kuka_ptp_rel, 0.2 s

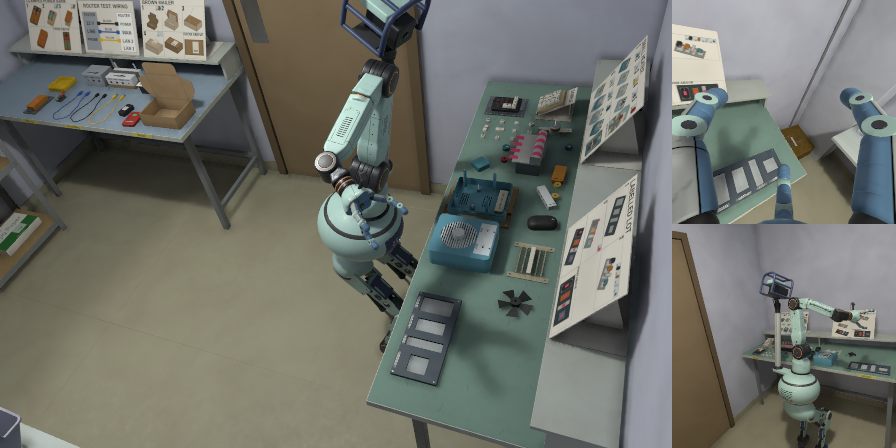R joints 87 -14 124 95 62 -1, 247 -389 462, 87 -43 -25, -48 -84 -24, 134, tips 0 -75 147, 65 37 147, -65 37 147. Torso joints 196. Base. Camera 849 -1249 1569, -47 53 -71, 85 50 -18

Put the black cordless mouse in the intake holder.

PTP_REL {A1 -4.11, A2 2.03, A3 -5.18, A4 -10.33, A5 -1.41, A6 5.00}
GRIP(118.9)
SET_thumb({thumb_x 0.0, thumb_y 2.8, thumb_z -0.6})
SET_index({index_x -4.3, index_y -2.1, index_z -0.5})
SET_middle({middle_x 4.3, middle_y -2.1, middle_z -0.5})
